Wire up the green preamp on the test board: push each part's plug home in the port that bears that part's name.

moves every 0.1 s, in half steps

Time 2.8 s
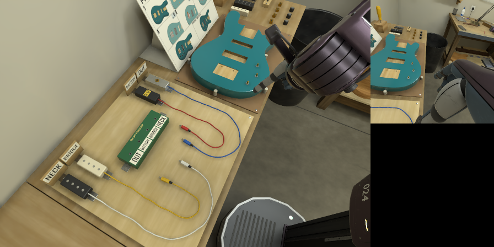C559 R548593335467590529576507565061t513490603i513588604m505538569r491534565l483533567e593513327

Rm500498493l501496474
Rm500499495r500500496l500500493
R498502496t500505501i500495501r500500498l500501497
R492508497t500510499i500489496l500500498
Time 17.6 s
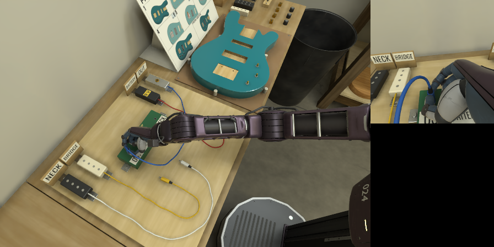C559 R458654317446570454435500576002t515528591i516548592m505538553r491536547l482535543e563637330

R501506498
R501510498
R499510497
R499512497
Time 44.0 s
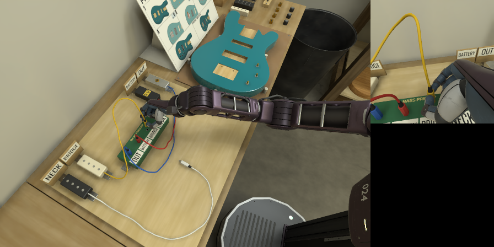C559 R469649339444571457439500579002t515528590i515548592m505538553r491536547l482535543e574639341

hold
R501504496t501507497i502493496
R500516493500502500500t501508496e503502499
R500522493t501509496i502492495
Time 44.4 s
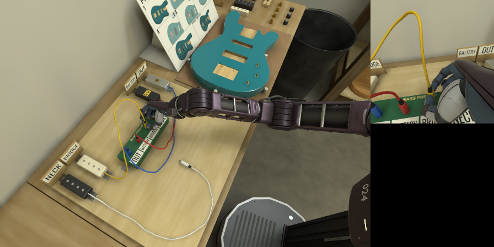C559 R469651339444571457440500580002t515528590i517548592m505538553r491536547l482535543e574640341

R501518496
R501512496
R502508497
R501506498
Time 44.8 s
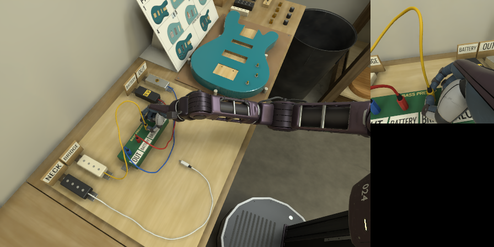C559 R469654338443570457440500580002t514528590i517548592m505538553r491536547l482535543e574640340

hold
R501502498
Rt502510495i501490494
Rt502512494i501489493
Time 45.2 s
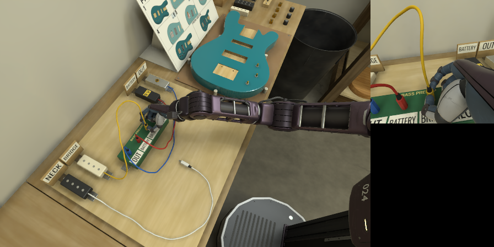C559 R469654338443571457440500580001t515528590i520547592m505538553r491536547l482535543e574640340

Rt502514493i500487492
Rt502518490i499484489
Rt504523485i505479483
R502504497t504524484i506478482
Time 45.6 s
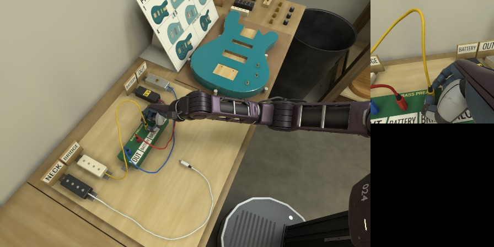C559 R469654339443570457440500580002t515529590i515549592m505538553r491536547l482535543e574640340

R501506496
R501508496
R501510496
R501512496
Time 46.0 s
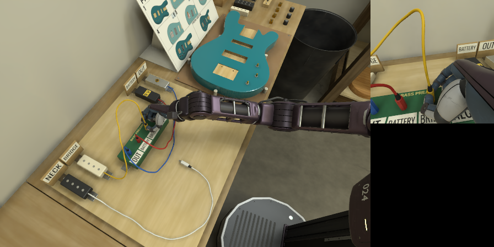C559 R469654339443570457440500580002t517529591i515548592m505538553r491536547l482535543e575640340

R499514494
R500516493
R500516493
R501498496
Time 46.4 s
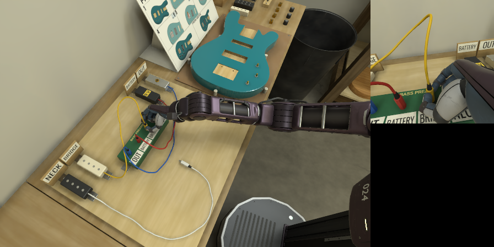C559 R469656339443570458440500580001t519529591i515548592m505538553r491536547l482535543e575641340

R501494496
R501494496500500500500
hold
hold
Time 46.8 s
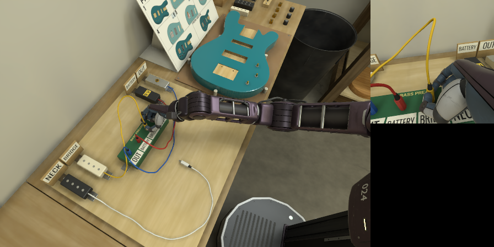C559 R469655339443571458440500580000t519530591i515548592m505538553r491536547l482535543e574641340

hold
Rt499522483i506477482
hold
hold
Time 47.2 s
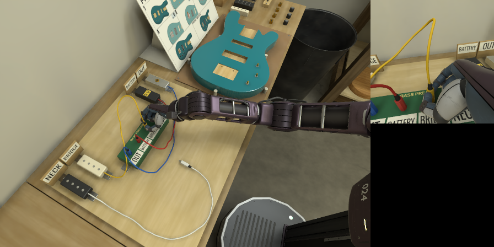C559 R469655339443570458440500580000t519530591i515549592m505538553r491536547l482535543e574640340

hold
R504500491t498521484
Rt497520486i505479484
R505502489t497518487i505480485
Ri504480485
